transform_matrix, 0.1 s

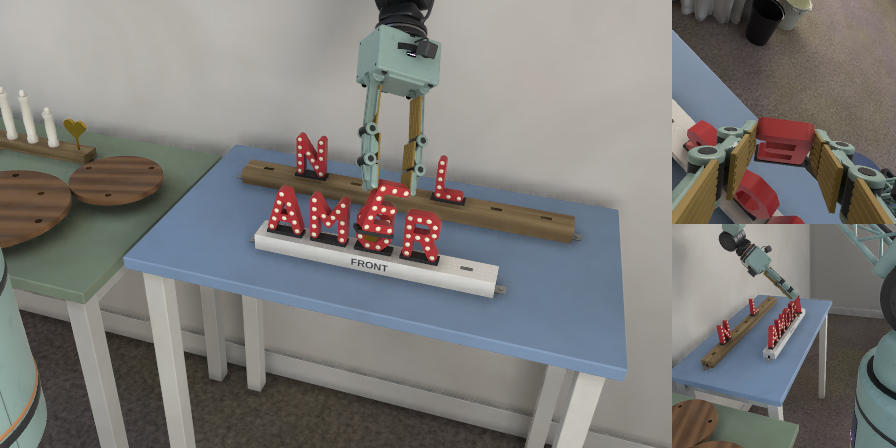R 496 -529 949, -67 -15 -72, -53 78 33, 57. Camera -467 -734 1495, 80 25 -54, 31 -95 3
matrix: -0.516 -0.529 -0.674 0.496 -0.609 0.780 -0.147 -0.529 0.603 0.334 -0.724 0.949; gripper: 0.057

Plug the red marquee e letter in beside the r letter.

matrix: -0.633 -0.404 -0.661 0.490 -0.448 0.887 -0.113 -0.584 0.632 0.225 -0.742 0.949; gripper: 0.047
